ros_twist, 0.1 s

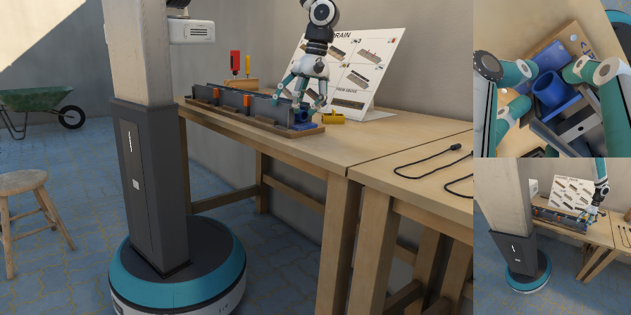R 136 -527 927, -15 10 -98, 19 98 7, 122, tips 0 -35 146, 28 -9 147, 50 69 147, -51 70 147, -29 -10 147. Base. Camera -621 -1051 1100, 64 69 -34, 73 -69 -1

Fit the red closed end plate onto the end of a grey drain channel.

twist: {linear: {x: -0.002, y: 0.005, z: 0.092}, angular: {x: -0.22, y: -0.33, z: 0.00}}
gripper: {position: 0.122}
thumb: {thumb_x: 0.000, thumb_y: 0.000, thumb_z: 0.000}
index: {index_x: 0.000, index_y: 0.000, index_z: 0.000}
middle: {middle_x: 0.000, middle_y: 0.000, middle_z: 0.000}
ring: {ring_x: 0.000, ring_y: 0.000, ring_z: 0.000}
little: {little_x: 0.000, little_y: 0.000, little_z: 0.000}
cmd_vel: {linear: {x: 0.000, y: 0.000}, angular: {z: 0.00}}
